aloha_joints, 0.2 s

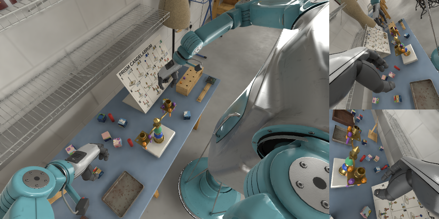R joints 62 44 -84 113 48 -51 29, 421 -99 291, 0 0 -100, 69 72 0, 17, tips 15 25 125, 15 70 126, 7 43 74. L joints 88 77 -101 101 119 -53 -61, 401 340 363, 0 0 -100, -33 94 0, 40, tips 15 -19 124, 24 -74 126, 6 -74 125. Torso joints 498. Base. Camera 145 347 875, 31 -46 -83, -85 -52 -3
[1.530, 1.344, -1.762, 1.761, 2.078, -0.931, -1.058, 0.41, 0.015, -0.019, 0.124, 0.024, -0.074, 0.126, 0.006, -0.074, 0.125, 1.077, 0.777, -1.466, 1.970, 0.835, -0.887, 0.506, 0.18, 0.015, 0.025, 0.125, 0.015, 0.070, 0.126, 0.007, 0.043, 0.074, 0.498, 0.000, 0.000, 0.000]

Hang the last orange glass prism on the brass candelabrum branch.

[1.531, 1.345, -1.761, 1.762, 2.077, -0.932, -1.056, 0.42, 0.015, -0.020, 0.124, 0.024, -0.074, 0.126, 0.006, -0.073, 0.125, 1.086, 0.915, -1.482, 1.941, 0.948, -0.773, 0.363, 0.18, 0.015, 0.025, 0.125, 0.015, 0.070, 0.126, 0.006, 0.043, 0.073, 0.498, 0.000, 0.000, 0.000]
